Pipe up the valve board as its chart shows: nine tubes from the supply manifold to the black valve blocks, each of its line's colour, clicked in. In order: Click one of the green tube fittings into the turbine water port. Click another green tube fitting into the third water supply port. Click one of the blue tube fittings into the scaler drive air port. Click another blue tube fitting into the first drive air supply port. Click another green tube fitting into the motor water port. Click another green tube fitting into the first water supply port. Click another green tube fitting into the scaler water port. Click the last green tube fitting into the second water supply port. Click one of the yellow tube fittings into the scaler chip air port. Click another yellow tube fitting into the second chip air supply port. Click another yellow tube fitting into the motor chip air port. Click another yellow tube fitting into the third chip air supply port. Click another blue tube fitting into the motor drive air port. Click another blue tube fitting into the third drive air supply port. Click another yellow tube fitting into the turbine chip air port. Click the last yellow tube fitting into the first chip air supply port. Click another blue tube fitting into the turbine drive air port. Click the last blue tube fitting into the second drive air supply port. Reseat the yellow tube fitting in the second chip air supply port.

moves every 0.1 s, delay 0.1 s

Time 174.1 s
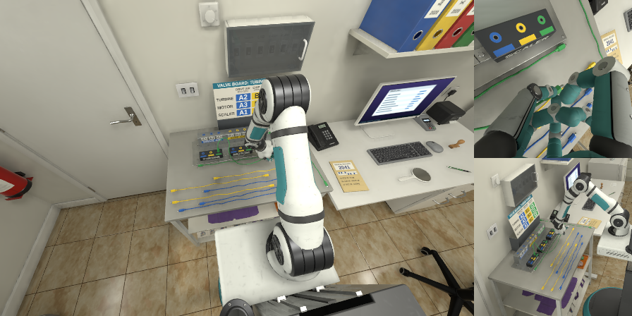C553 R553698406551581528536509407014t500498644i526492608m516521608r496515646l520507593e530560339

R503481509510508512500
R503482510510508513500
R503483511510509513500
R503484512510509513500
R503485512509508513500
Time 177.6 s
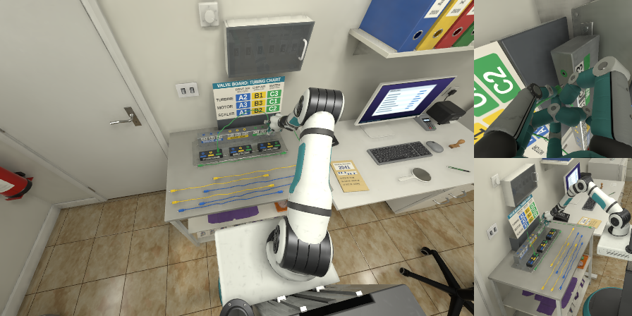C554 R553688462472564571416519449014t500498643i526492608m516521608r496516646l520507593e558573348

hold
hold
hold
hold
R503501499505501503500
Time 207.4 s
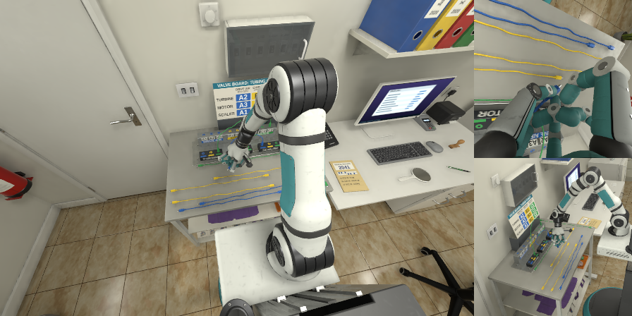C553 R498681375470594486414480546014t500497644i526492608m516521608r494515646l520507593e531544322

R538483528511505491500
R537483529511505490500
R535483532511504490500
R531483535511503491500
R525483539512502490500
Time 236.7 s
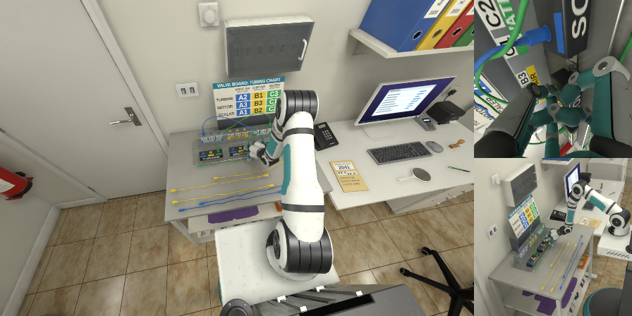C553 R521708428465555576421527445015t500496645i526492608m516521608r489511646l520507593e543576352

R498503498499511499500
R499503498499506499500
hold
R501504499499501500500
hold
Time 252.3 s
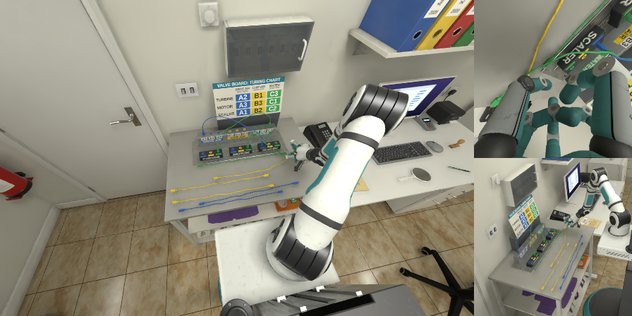C553 R586698411472568567504431572026t500483646i526492608m516521608r488516647l520507593e580563332

R522500499495511512500
R523500500495511513500
R523500499494511513500
R524500499494510513500
R525501500494510513500
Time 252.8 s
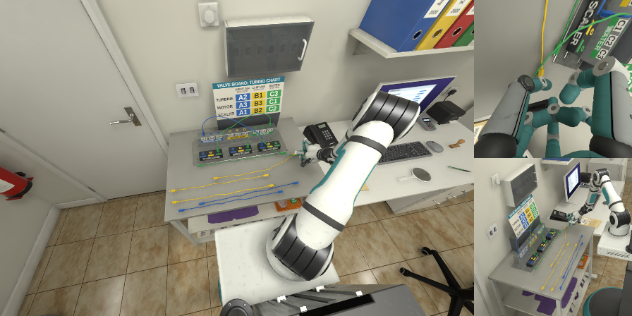C553 R600699412469569566538445575026t500483646i526492608m516521608r488516647l520507593e588567330

R526502500494511513500
R527502501493511512500
R529504501493510512500
R530505502493510512500
R528509504493509511500
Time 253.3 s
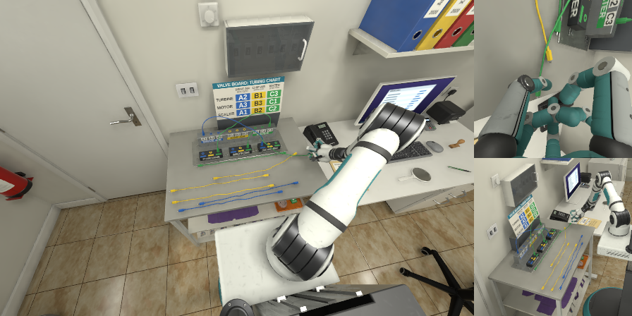C553 R616701413465570563563468571026t500483646i526492608m516521608r488516647l520507593e597575330

R523512506494507509500
R513514507496504505500
R503512507
R499506504500500500500
hold
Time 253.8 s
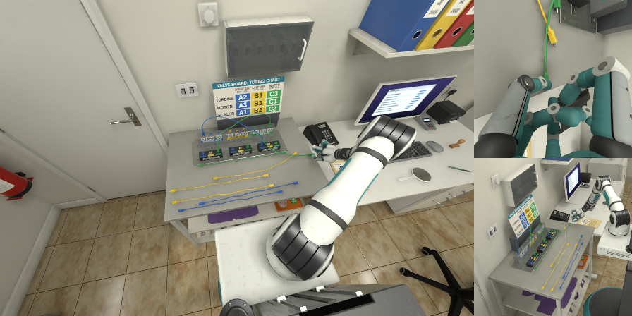C553 R622708417463571560570478569026t500483646i526492608m516521608r488516647l520507593e600585332

hold
hold
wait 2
R498499499
hold
hold
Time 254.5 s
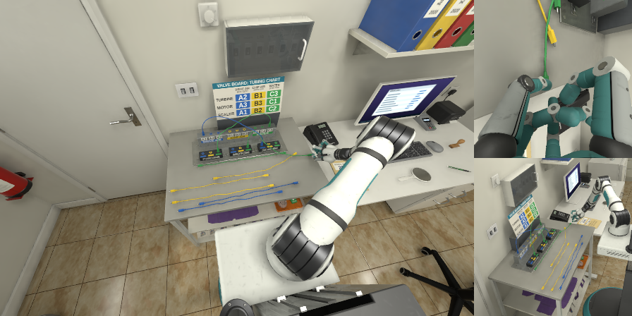C553 R622708417463570560570478568026t500483646i526492608m516521608r488516647l520507593e600585332

R499498499
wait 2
R494494500500501500500
R490490500501504501500
R489491500503510502500
R491494499504515502500
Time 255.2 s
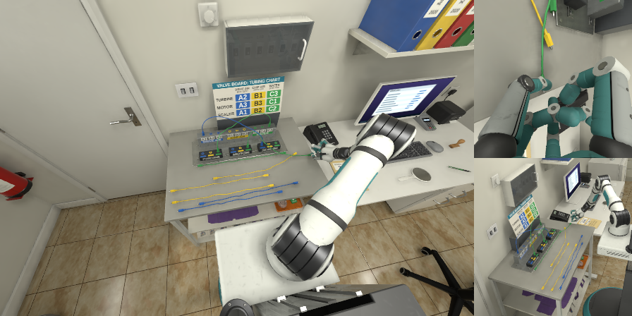C553 R619705417465569563573478565026t500483646i526492608m516521608r488516647l520507593e598580332

R491496498504517502500
R491497498503518502500
R491497499502518501500
R491496499501518501500
R491496499501518500500
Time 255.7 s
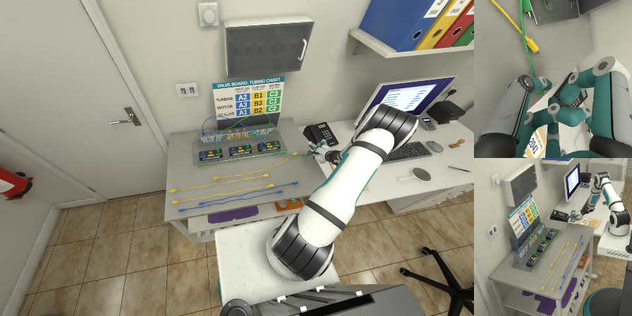C553 R616704417483565574589478539026t500483646i526492608m516521608r488516647l520507593e593575332

R492497499500518500500
R492497500499518500500
R491497500499517499500
R492497500499516499500
R492497500500516499500
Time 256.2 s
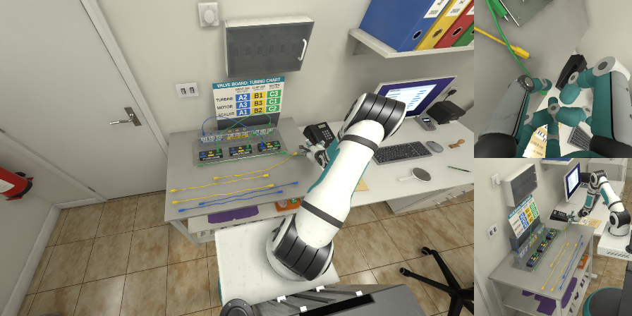C553 R611703418511566575598478505026t500483646i526492608m516521608r488516647l520507593e582568336

R493497500500516499500
R493497500499516499500
R493497500499516499500
R493497500499515498500
R493497500499515498500
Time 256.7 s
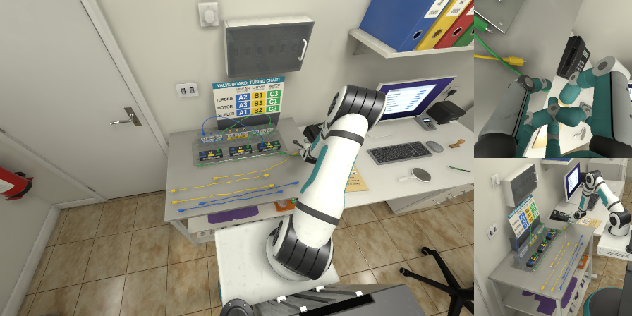C553 R609702418531566568595477479026t500483646i526492608m516521608r488516647l520507593e573566339

R493497500500516499500
R493498500500516499500
R493499501500516499500
R493499501500517500500
R493499501500518500500
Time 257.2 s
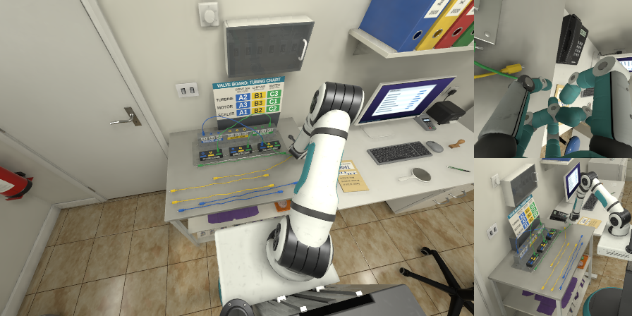C553 R605701418552566554583475450026t500483646i526492608m516521608r488516647l520507593e561567344

R493500501500518500500
R494502501499518501500
R497504502499518502500
R500506502500518502500
R502506502500519503500
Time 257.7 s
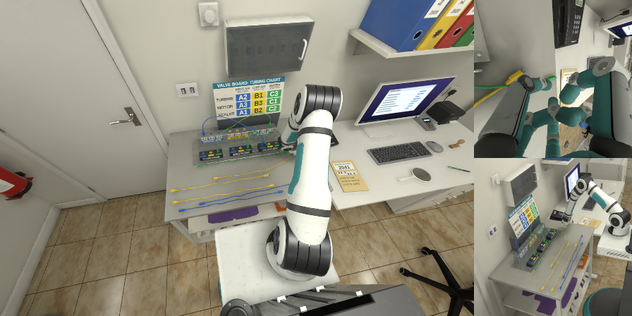C553 R603703419566567533562476425026t500483646i526492608m516521608r488516647l520507593e554573349

R503506502500518504500
R505508501500512503500
R507509500500507501500
R505506500
hold
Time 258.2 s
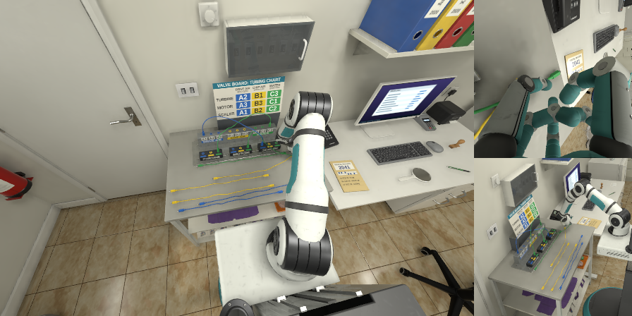C554 R605707420569571517544478413026t500483646i526492608m516521608r488516647l520507593e554579352

R500499499500500500500
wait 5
R501500499
hold
hold
hold
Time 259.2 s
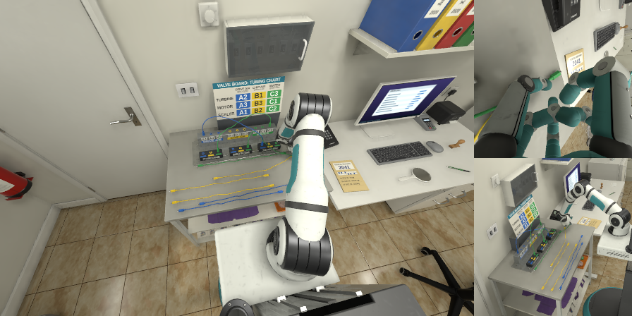C554 R605708420569571517544478413026t500483646i526492608m516521608r488516647l520507593e554580352

R509505500500498500500
R518512502500496500500
R520515502500495500500
R519514502500495500500
R515511502
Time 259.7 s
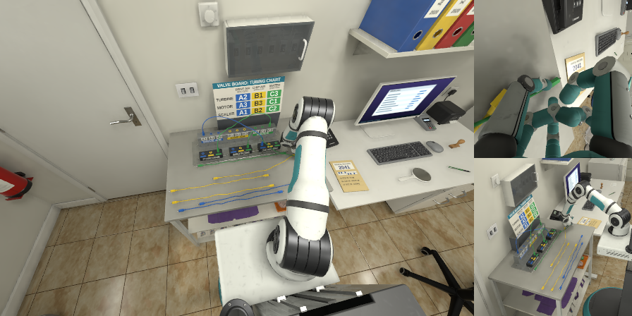C554 R612713421568571520549478416026t500483646i526492608m516521608r488516647l520507593e558583353

R511508502
R508505502501499500500
R505503500
R502500500
hold
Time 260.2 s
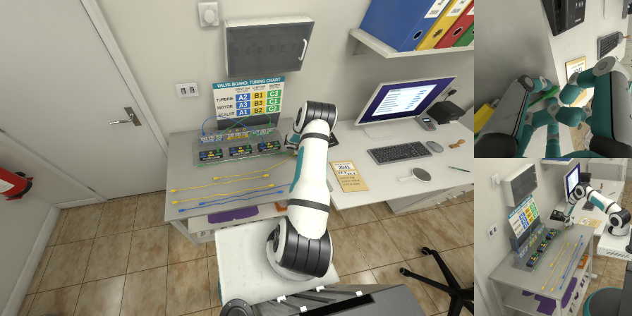C554 R617717423567571522550478417026t500483646i526492608m516521608r488516647l520507593e562588354

R500499499
hold
Rt500510499r505493500
Rt500513498r508489495
Rr508488494
Rt500510496r510486490
Rt500516490r509484489
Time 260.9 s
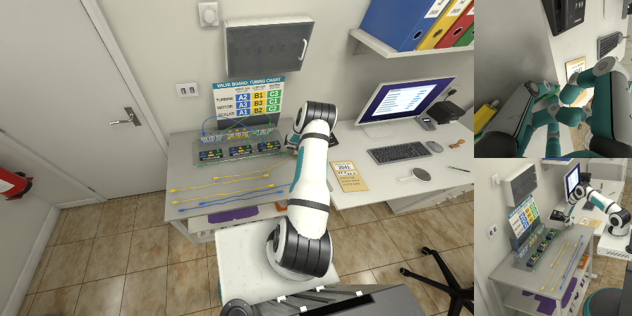C554 R617717423567570522550478417016t500491646i526492608m516521608r494511645l520507593e562588354

Rt500520486r507484489
Rt500520486
Rt500519486
Rt500518486
hold
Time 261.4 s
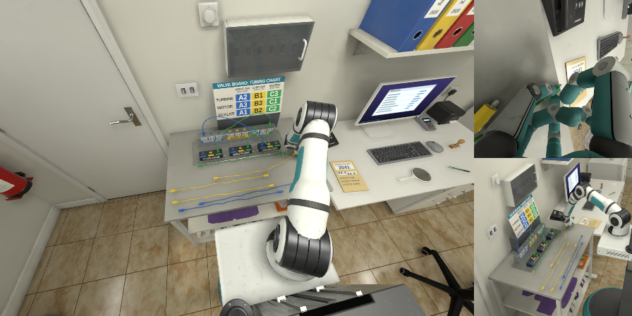C554 R617717423567570522550478417014t500496644i526492608m516521608r494514646l520507593e562588354

hold
R499490499501501501500
R498480500503502502500
R496471501506504505500
R493467501509507508500
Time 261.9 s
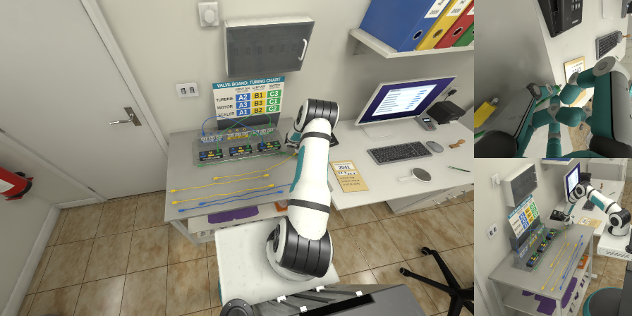C554 R617713423567571523550481415014t500497644i526492608m516521608r494514646l520507593e562584352

R488465502512508510500
R485468504512508511500
R482471505512508511500
R480474506512508511500
R479478506512507512500
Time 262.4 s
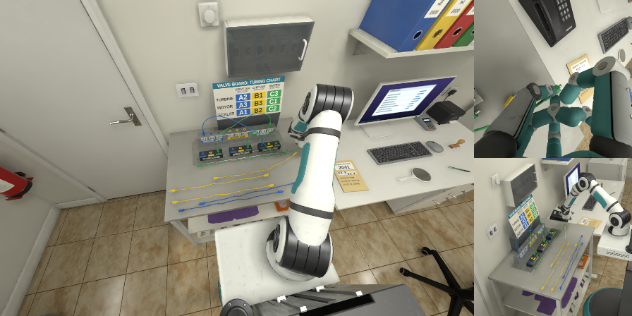C553 R608695425555578530536510407014t500497644i526492608m516521608r494514646l520507593e559565343

R479481506511507513500
R479482506511508513500
R478484506511508513500
R478486507511507513500
R477487507510507513500
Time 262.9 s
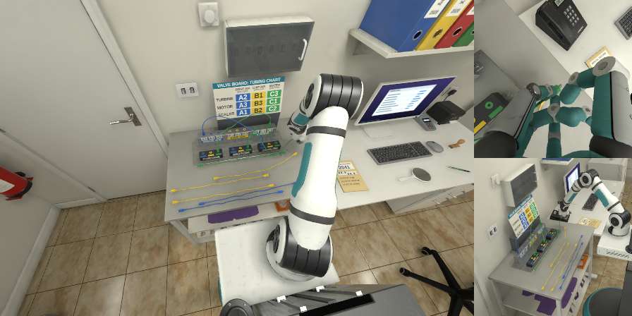C553 R597686429542582539519535408014t500497644i526492608m516521608r494514646l520507593e557558338

R477488507509507514500
R477489507510507514500
R477491506509508514500
R476491506509508514500
R476491507509507515500
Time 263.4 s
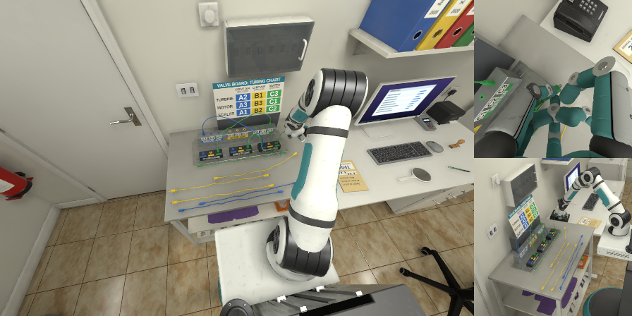C553 R584680434527583549494553415014t500497644i526492608m516521608r494514646l520507593e554554334

R475492507508507515500
R475493508508507515500
R475494508507507515500
R475495507507507516500
R473495507507506516500
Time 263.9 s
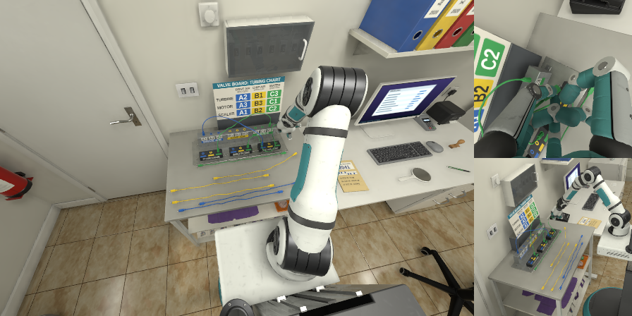C553 R569676439512580559467559426014t500497644i526492608m516521608r494514646l520507593e552552332

R472495508506506516500
R471496510505506517500
R471498510504505517500
R470500511504505517500
R469502512504505518500
